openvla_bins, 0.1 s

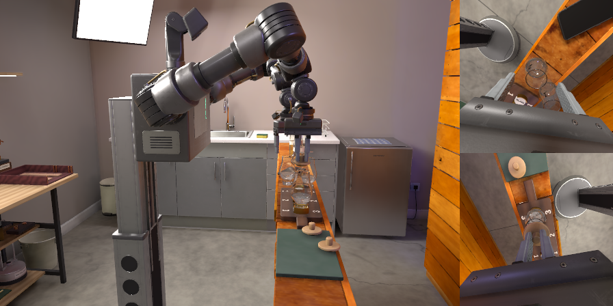R 224 14 1144, 1 98 19, -99 -2 14, 16. L 238 -14 1516, 1 98 19, 96 -7 28, 84. Base. Camera 1431, -1 -98 -19

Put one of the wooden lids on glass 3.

128 128 128 128 128 128 0 129 128 128 128 128 128 195 128 128 128
